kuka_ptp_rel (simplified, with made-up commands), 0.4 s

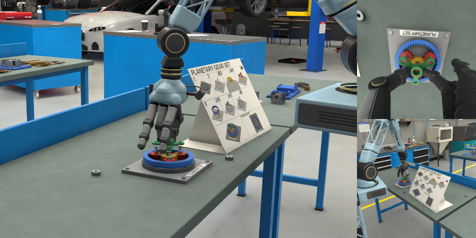R joints -28 31 10 120 -11 28 -55, 513 330 953, 2 2 -100, -17 98 1, 24, tips 0 -25 175, 30 94 177, 0 22 178, -30 106 171. Torso joints 566. Camera -345 1546 1351, 55 -81 -22, -82 -57 3

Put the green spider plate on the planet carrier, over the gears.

PTP_REL {A1 -0.70, A2 0.06, A3 -0.32, A4 0.05, A5 -0.33, A6 -0.15, A7 0.62}
GRIP(8.9)
